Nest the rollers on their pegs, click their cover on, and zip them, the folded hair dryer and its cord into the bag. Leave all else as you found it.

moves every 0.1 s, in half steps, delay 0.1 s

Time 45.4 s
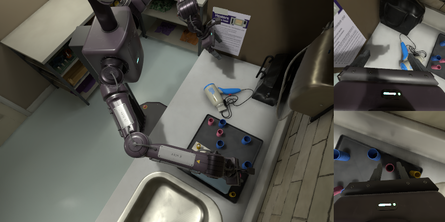C563 R557736278550587496491500400041e450667300 L549693433563577490485500401110e491624511

hold
R496520501
R498542501
R499548503
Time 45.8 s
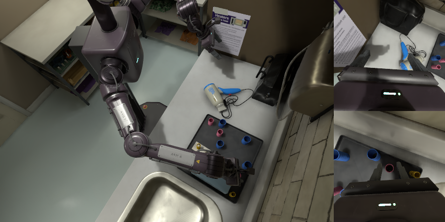C563 R556737278550586495491500400041e450667300 L548692434563577490485500401110e491624511

R497538503
R494522502
hold
hold
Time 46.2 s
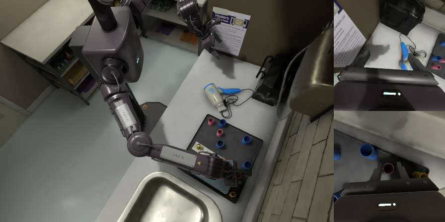C563 R556746277550586495491500400041e451670301 L549693433563577490485500401110e491624511

R497496503500500500483
hold
hold
hold
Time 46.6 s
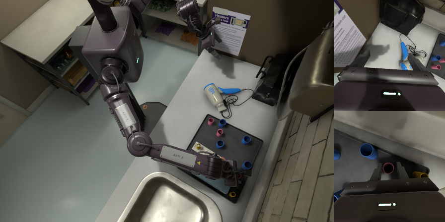C563 R556746277550586495491500400033e451670301 L549693434563577490485500401110e491624511

hold
hold
R497492503500500500496
R497466503
R497436503
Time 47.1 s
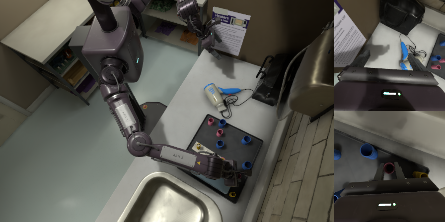C563 R556745278550587496491500400027e451670301 L549693433563577490485500401110e491624511

R495418506
R490416514e495468491
R468440531
R445470553
